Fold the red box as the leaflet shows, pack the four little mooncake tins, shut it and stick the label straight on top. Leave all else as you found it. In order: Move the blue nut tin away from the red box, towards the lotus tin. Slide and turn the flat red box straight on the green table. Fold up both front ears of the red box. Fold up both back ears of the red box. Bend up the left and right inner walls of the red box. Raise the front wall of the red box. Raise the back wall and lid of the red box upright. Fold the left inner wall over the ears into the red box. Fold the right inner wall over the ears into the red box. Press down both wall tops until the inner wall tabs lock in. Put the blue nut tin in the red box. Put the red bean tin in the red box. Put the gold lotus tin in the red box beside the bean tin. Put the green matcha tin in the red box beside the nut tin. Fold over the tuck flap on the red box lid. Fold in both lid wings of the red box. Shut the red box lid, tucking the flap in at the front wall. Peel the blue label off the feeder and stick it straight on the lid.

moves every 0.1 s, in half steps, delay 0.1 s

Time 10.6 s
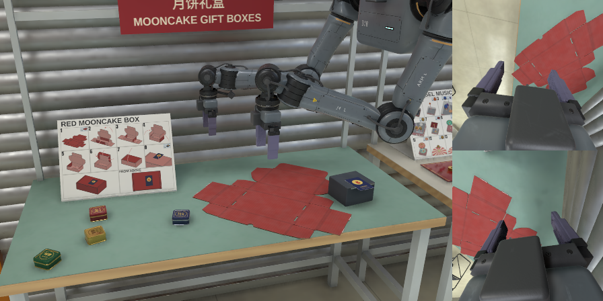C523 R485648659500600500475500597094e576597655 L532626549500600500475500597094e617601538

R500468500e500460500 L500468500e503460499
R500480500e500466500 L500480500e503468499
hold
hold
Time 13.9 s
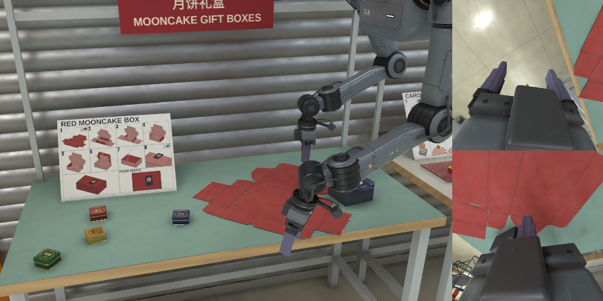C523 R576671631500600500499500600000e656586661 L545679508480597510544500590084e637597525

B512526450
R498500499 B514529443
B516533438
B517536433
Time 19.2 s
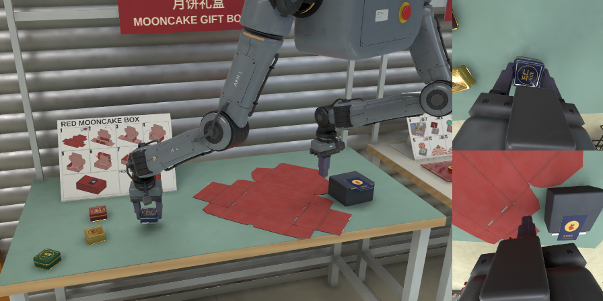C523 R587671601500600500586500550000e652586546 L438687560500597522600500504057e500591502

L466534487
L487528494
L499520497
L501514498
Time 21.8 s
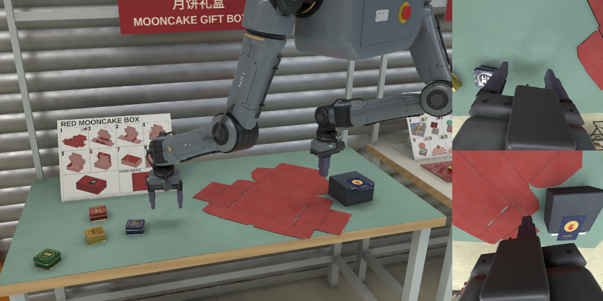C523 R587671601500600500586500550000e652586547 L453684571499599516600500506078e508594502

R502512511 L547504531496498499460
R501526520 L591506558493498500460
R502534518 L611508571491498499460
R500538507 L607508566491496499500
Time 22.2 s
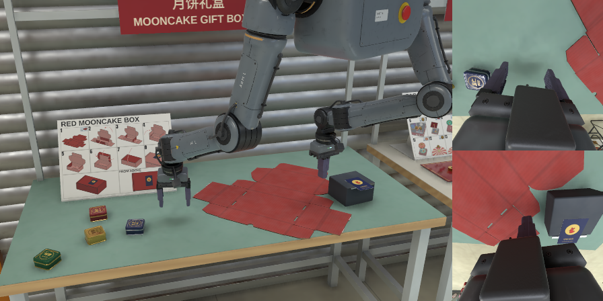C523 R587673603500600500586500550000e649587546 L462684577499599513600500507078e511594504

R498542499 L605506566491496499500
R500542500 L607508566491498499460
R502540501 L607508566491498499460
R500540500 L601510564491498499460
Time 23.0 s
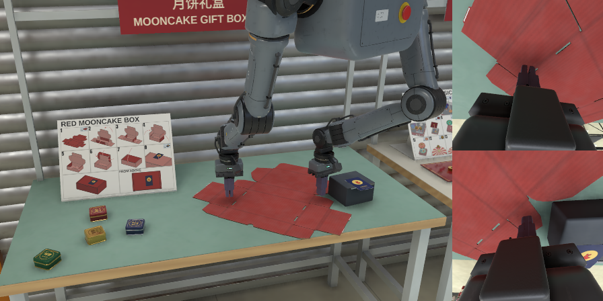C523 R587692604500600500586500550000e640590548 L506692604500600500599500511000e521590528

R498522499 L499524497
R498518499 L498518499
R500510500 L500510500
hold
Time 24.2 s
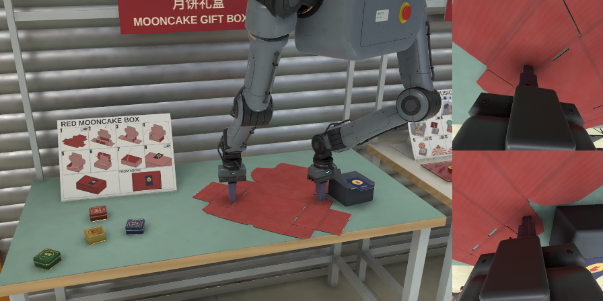C523 R586696605500600500585500552000e638591550 L507696605500600501599500513000e521588533

R455506521502488501500 L458506470500488500500
R451506520500486500500 L455506463500486500500
R448506521500484500500 L454506458500484500500
R444506520500482500500 L453506452499482502500
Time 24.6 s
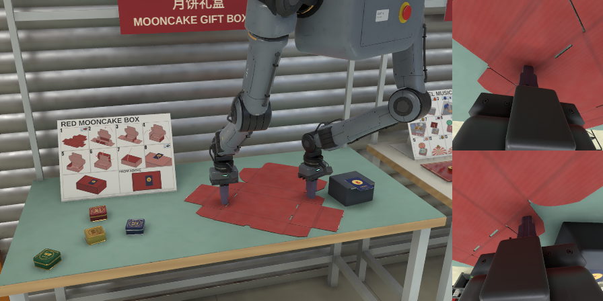C523 R578696610501600500580500560000e634594556 L499696599500600500598500522000e519590528

R441506516499480502500 L455506444499480502500
R444506509499480502500 L463506440500480500500
R446506503500482500500 L467506433500482500500
R449506498500482500500 L473506428497482501500
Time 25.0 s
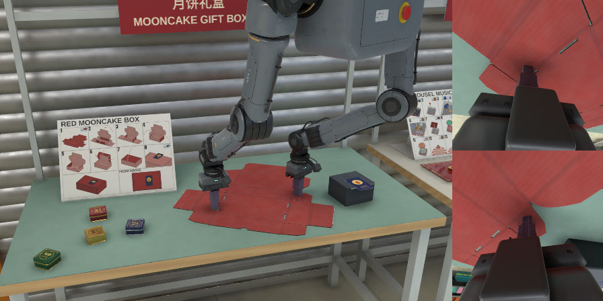C523 R566696613500600500571500571000e628596564 L490696588500600501593500536000e519593518

R456506495500480500500 L480506429499482502500
R462506492500482500500 L488506430500482500500
R466506490499484502500 L493506431498482499500
R470506487499484502500 L497506438498484499500
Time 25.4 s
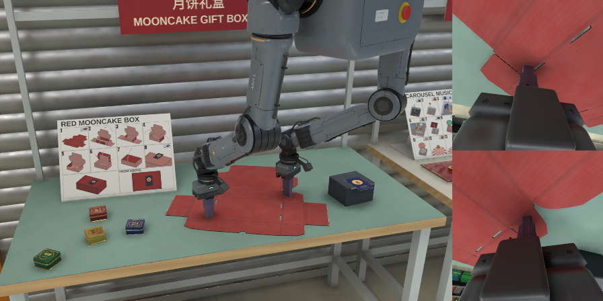C523 R557696613500600500561499580000e623597570 L487696575500600500588500548000e522596506

R476506489500486500500 L501504448499488502500
R479506491500488500500 L504506454499490502500
R486506493500492500500 L505504467500492500500
R493506496499496502500 L504504479
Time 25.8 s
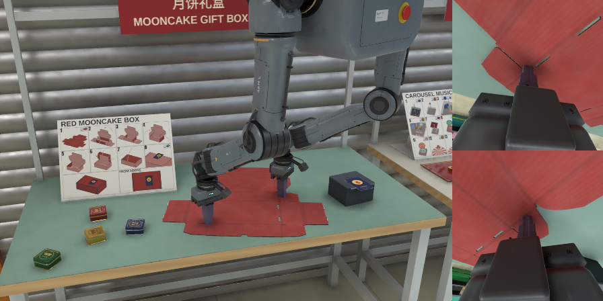C523 R552696612500600500552499585000e621597572 L487696565500600500583500556000e527597497

L502504489498498499500
R501506496500500500500
hold
hold
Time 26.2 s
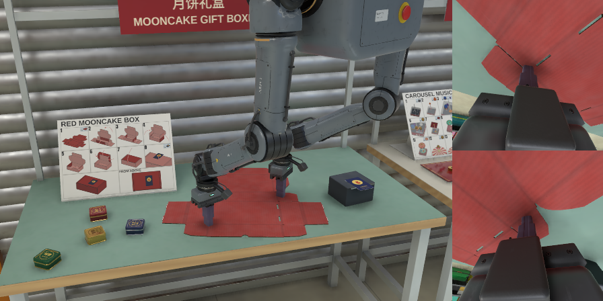C523 R552696612500600500551500586000e620597573 L487696563500600500582500558000e528597496

hold
L503504495
R503506495500496500500 L514504483500496500500
R505506492500492500500 L525504469500492500500
R508506491500490500500 L539506456500490500500
R507506493498486499500 L545506450500486500500
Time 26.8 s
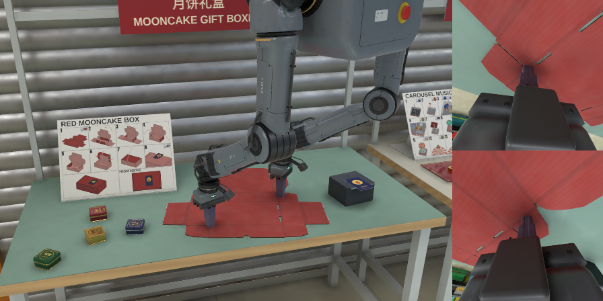C523 R552696611500600501548500588000e621597573 L489696560500600500580500560000e531597493

R503506495498484499500 L548506448498484499500
R501506498500482500500 L550506449498482499500
R496506502500482500500 L547506457500482500500
R491506506500482500500 L546506463500482500500
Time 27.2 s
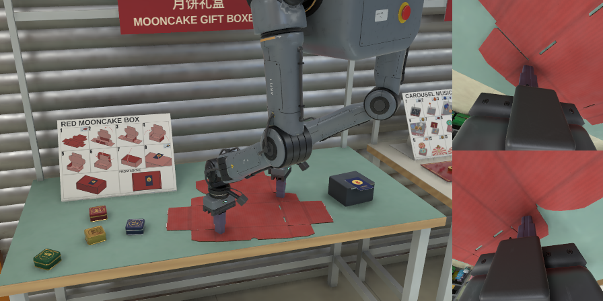C523 R551696611500600500538500593000e621597574 L498696551500600500572500569000e539595483

R488506511500484500500 L539506473498484499500
R487506513500486500500 L535506480498486499500
R487506513500488500500 L529506485501488498500
R489504509500490500500 L525504488501490498500
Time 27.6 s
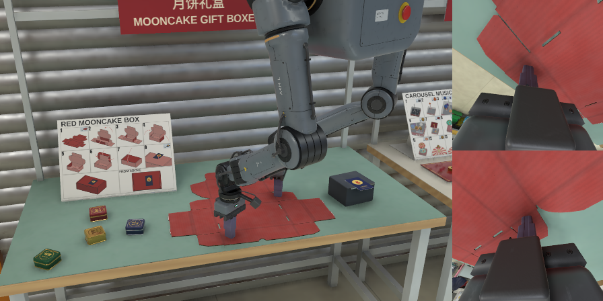C523 R549696613500600500526500597000e619597578 L505696545499600500563500578000e545594478

R494496506 L517500492
R503486499500502500500 L507494497
R519466479500514500500 L502482501
R536456457500528500500 L496472502500502500500
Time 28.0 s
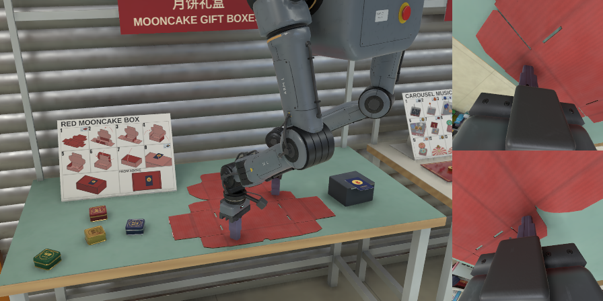C523 R547695614500600500522500598000e619597579 L509696543500600500559500581000e548593477

R557474428500542500500 L484470495500512500500
R569496409500554500500 L466472487500522500500
R575506401500560500500 L447486479500534500500
R576506402500562500500 L435500479500542500500
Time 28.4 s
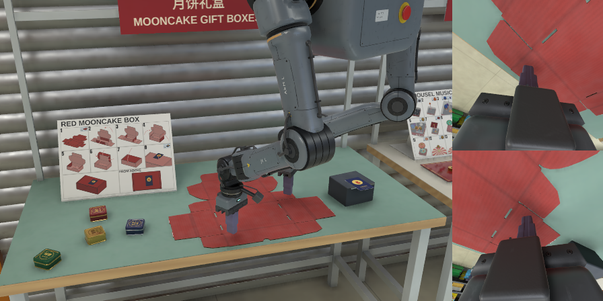C523 R559689600500600500550500586000e633596566 L505690542500600500566500575000e547592473

R575506404500560500500 L431506478500544500500
R575506404501560498500 L430506475500546500500
R576506402501560498500 L429506473500546500500
R569504409500556500500 L433506475500542500500
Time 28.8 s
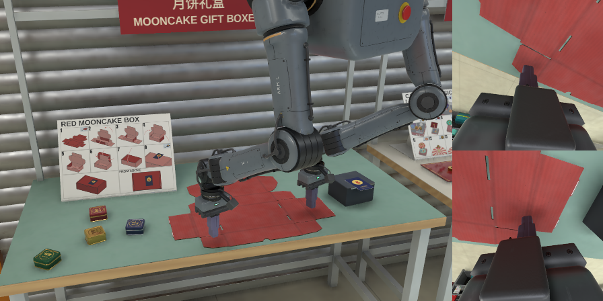C523 R576690578500600500584500554000e645589548 L490690536500600500587500549000e540593473

R542502446500534500500 L461504486500526500500
R515502484 L487500498
L499500504
hold
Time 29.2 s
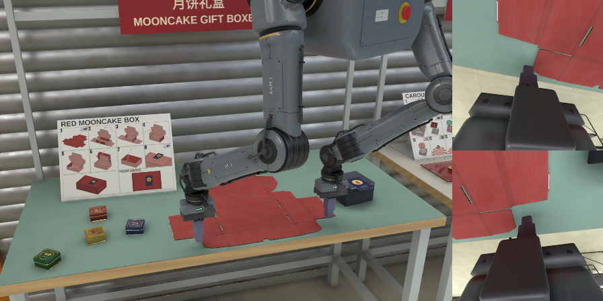C523 R586691566500600500595500530000e649582536 L481691533500600500596500530000e533594474

hold
hold
R484522487500506500500 L495522511500506500500
R472540477500510500500 L491540521500510500500
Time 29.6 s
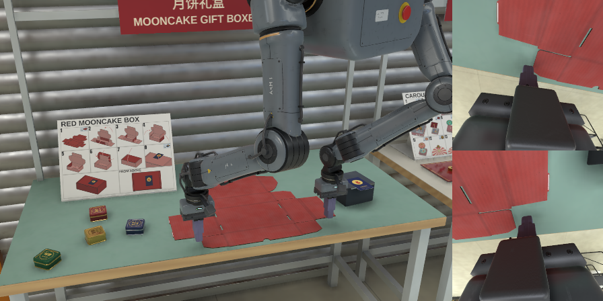C523 R586691566500600500595500530000e649582536 L481691533500600500595500530000e533594474

R473532482500506500500 L491530513
R487514494 L504514505500502500500
R493504496 L517508504
R489500495 L516500505
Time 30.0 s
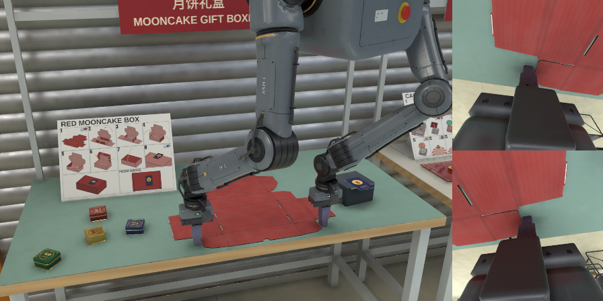C523 R581697562500600500597500526000e642584536 L480697536500600500597500525000e529595477

R487490494499500502500 L512490503
R492478497 L509478501
R489470498 L513472502
R485468497 L515470503
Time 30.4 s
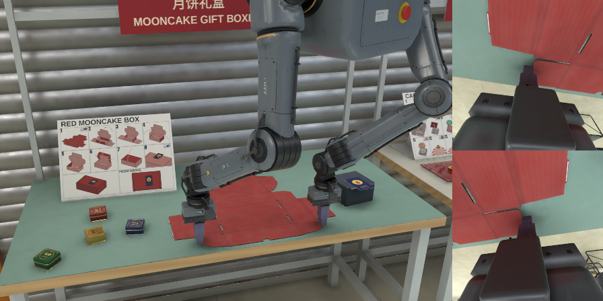C523 R580695562501600500597499525000e642584536 L482695536499600500597501526000e530594475

R481466497 L518468505
R481466497 L518470505
R499476502 L500482500
R522492507 L478496493
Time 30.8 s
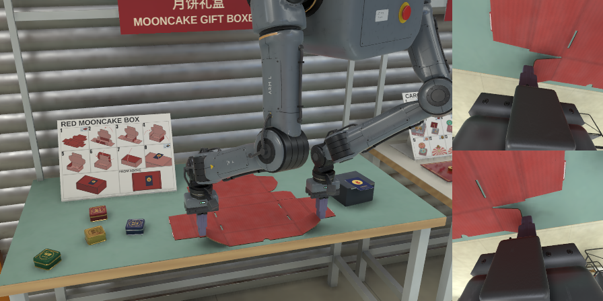C523 R578688561501600500597499525000e644583535 L484687537499600500597501526000e534594473

R533516508 L469516492
R524536507 L476534493
R508542503 L488540497
R497538501 L499536502
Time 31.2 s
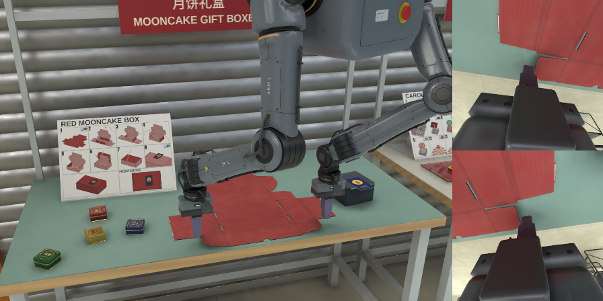C523 R583691562500600500597500525000e647582535 L479691535500600500597500525000e531594476

R497522501 L503524499
R500506500
hold
hold
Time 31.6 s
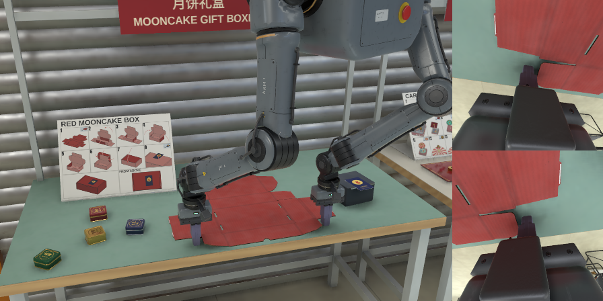C523 R583696562500600500597500525000e644583535 L479696535500600500597500525000e528595477

R489504498 L512502503
R480504494 L523502505
R482486495 L521486504
R488470497 L513466502
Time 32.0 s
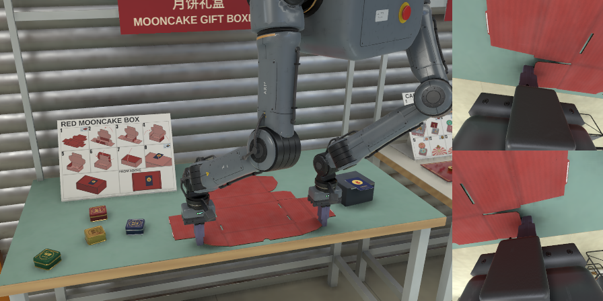C523 R580696562500600500597500525000e642584536 L482696536500600500597500526000e529595476

R484462495 L519460503
R477458495 L524460507
R467458492 L531462508
R459462490 L538464511
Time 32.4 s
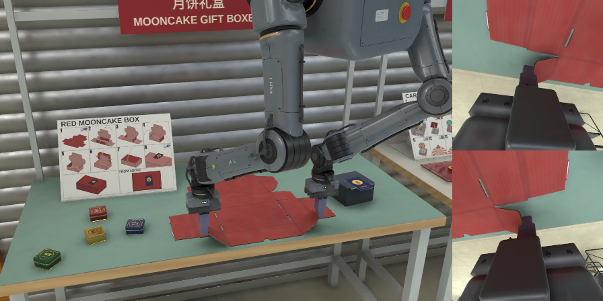C523 R576687561500600500597500526000e643583535 L486687537500600500597500526000e534594473

R453468488 L546468511
R448478488 L550478511
R447490486e464518519 L552494512
R447504486e466518526 L552510515
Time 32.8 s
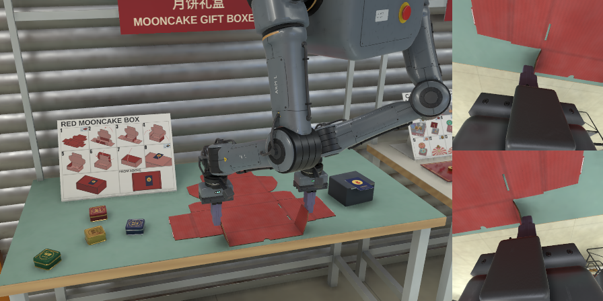C523 R566681558500600500597500525000e638585536 L496681540500600500597500525000e539592469

R450518489499500509500e479512517 L552520515503500492500
R451526487496500517500e493502503 L547526512504500483500
R462534489494500520500e501500498 L544536510504500479500
R468540491493500522500e503500499 L532542509507500478500
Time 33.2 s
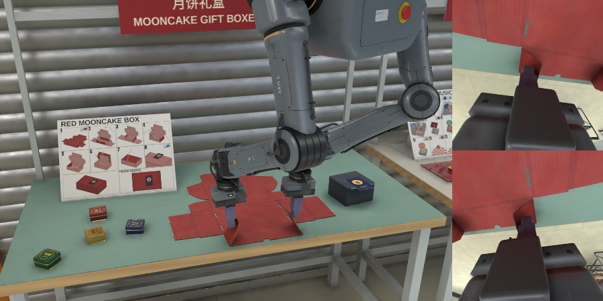C523 R555686555492600498596508526000e633588540 L507686543508600502596492525000e542592470

R480542494495500518500e502500501 L520542506505500482500e520508549
R491540496496500514500e500504507 L512538503503500488500
R498532499e502506516 L503532502502500494500
Re503506517 L497514498500500500500
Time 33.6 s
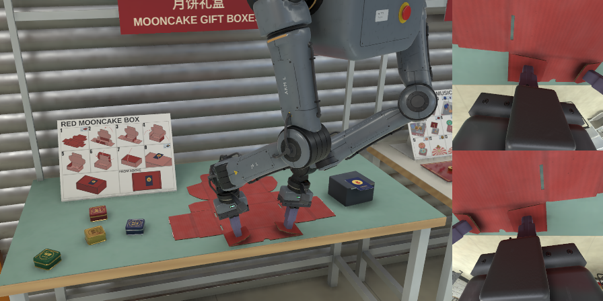C523 R551695554481598495595520525000e633588541 L511695544520598506595479525000e547594480

R509464504504500491500 L488464497498500511500
R518418509506500480500 L479418496494500520500
R517402518505500477500 L474402507493500524500
R518414538504500479500 L468416527495500523500
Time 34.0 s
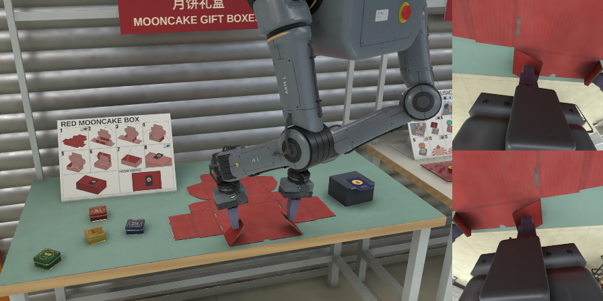C523 R553684555489599497596511525000e636589544 L508684543511599503596489525000e547592475

R512448573504500483500 L455448561496500514500
R510484602502500489500 L443482587497500508500
R517508616 L431506591
R528520610501500498500 L421522580
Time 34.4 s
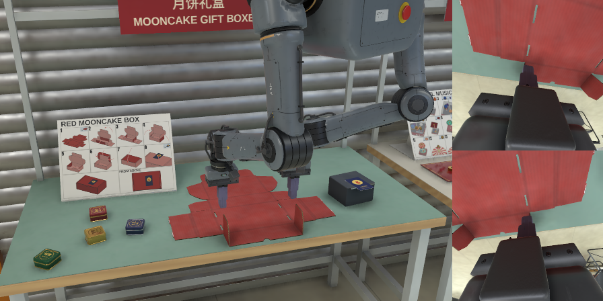C523 R556675573499600500597501526000e636593557 L497675558500600500597500525000e536594477

R539530600 L418530570
R542534604 L413532570
R542536604 L412534572501500503500
R538536599 L419536569
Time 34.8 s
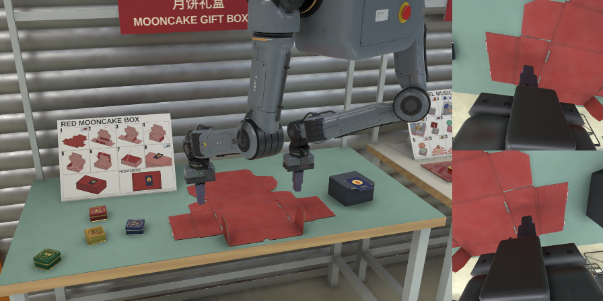C523 R564682596500600500597500526000e636593555 L478682574501600500597499525000e523596498

R524540583 L439540560
R508544565 L461544551
R501544553 L473546545500500500500
R501526534 L484528528
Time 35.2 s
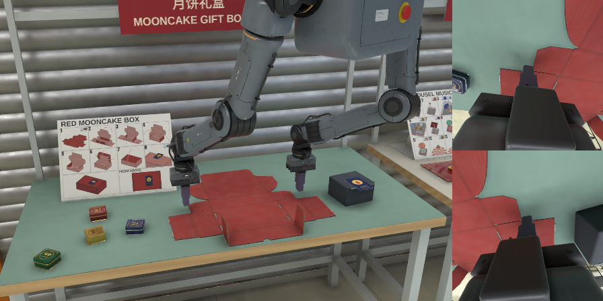C523 R569691614500600500597500526000e628594558 L466691587500600500597500525000e508591519

R498508513
R502502497
hold
R499500502 L500502500
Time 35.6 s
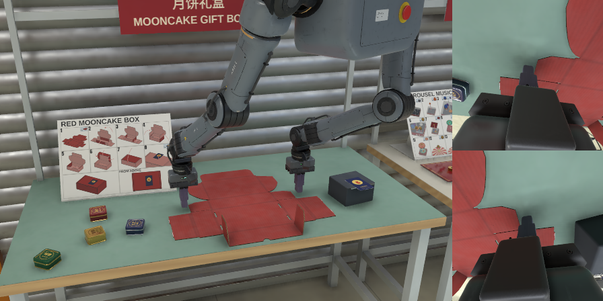C523 R569694616500600500597500526000e625595561 L465693589500600500597500525000e504587526

R494510501 L503512502
R492522497 L506522502
R491518499 L508518503
R493510500 L508510503
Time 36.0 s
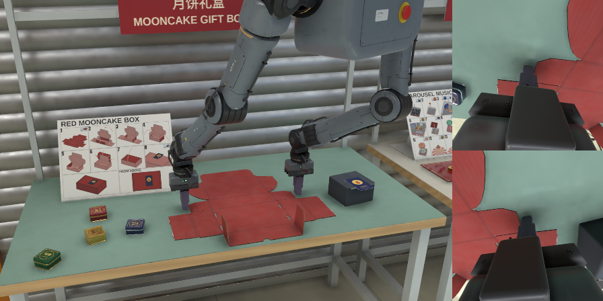C523 R568697616500600500597500525000e623595562 L466697590500600500597500525000e503585529

R489504498 L511506502
R486500496 L513500502
R486492496 L513492502
R492480497 L509480501
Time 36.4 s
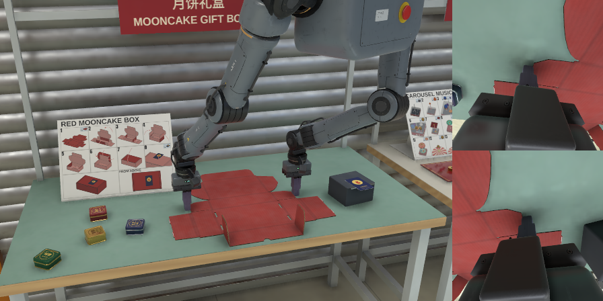C523 R566697616500600500597500525000e622596563 L467697590499600500597501526000e504585530

R489470498 L513472502
R485468497 L515470503
R482466495 L519468503
R480466494 L521468504
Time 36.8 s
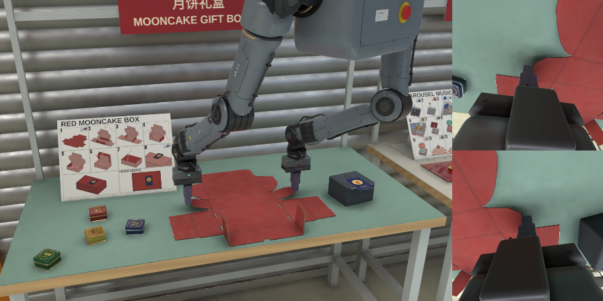C523 R565691616501600500597499525000e624595562 L468690590499600500597501526000e507589524

R498476499 L503480499
R520490506 L480494494
R531514508 L468514494
R524534507 L474534495
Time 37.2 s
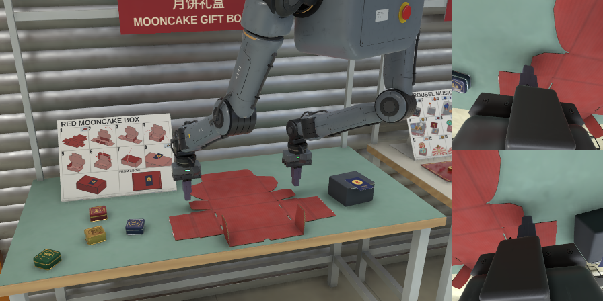C523 R566687616500600500597500526000e626595561 L467687590500600500597500525000e508590521

R512542503 L488542497
R500538500 L500538500
R496522499 L504522501
R498508499 L502508501
